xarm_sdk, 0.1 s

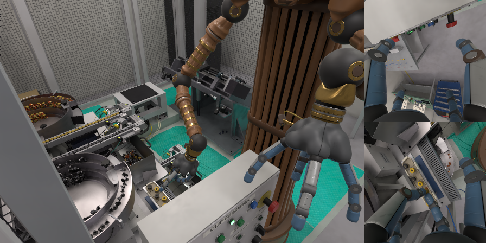R 576 -161 256, 24 -31 -92, -5 94 -33, 1, tips 0 -11 179, 118 0 176, 1 10 178, -119 0 176. L 672 413 762, 39 10 -92, -85 -35 -40, 195, tips 0 110 179, 110 0 179, 0 -110 179, -110 0 179. Base. Camera 1075 503 1220, -52 -62 -58, -75 66 -5
right.set_servo_cartesian([576.0, -161.2, 255.5, -160.1, 12.1, -172.7])
right.set_gripper_position(3)
right.move_thumb(0.0, -10.7, 178.7)
right.move_index(117.6, 0.0, 176.2)
right.move_middle(0.6, 9.7, 178.3)
right.move_ring(-118.8, 0.0, 176.0)
left.set_servo_cartesian([671.7, 412.5, 761.9, -156.6, -3.1, -68.7])
left.set_gripper_position(850)
left.move_thumb(0.0, 109.8, 178.8)
left.move_index(109.8, 0.0, 178.8)
left.move_middle(0.0, -109.8, 178.8)
left.move_ring(-109.8, 0.0, 178.8)
base.move(0.0, 0.0, 0.0)

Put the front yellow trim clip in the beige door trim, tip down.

right.set_servo_cartesian([588.7, -128.6, 238.3, -170.3, 12.9, -174.5])
right.set_gripper_position(0)
right.move_thumb(0.0, -2.7, 174.4)
right.move_index(116.1, 0.0, 176.6)
right.move_middle(-0.5, -1.2, 171.5)
right.move_ring(-116.5, 0.0, 176.4)
left.set_servo_cartesian([671.9, 412.7, 761.7, -156.7, -3.2, -68.7])
left.move_index(109.9, 0.0, 178.8)
